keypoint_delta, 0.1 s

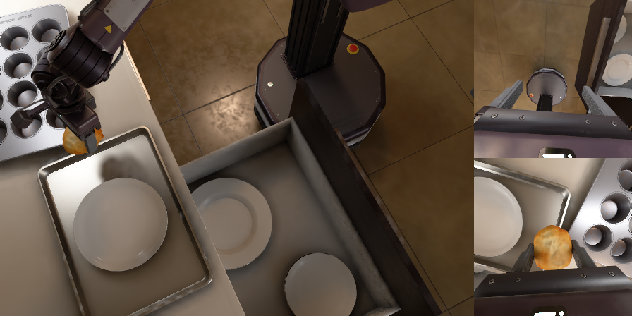R -334 850 349, -14 98 -15, -72 0 69, 64. L 488 729 408, 0 100 0, -90 0 -43, 110. Camera 1321, -1 94 33, 100 1 0

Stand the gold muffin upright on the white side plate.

R521499452501500502503501491 L500500500501500501501500501
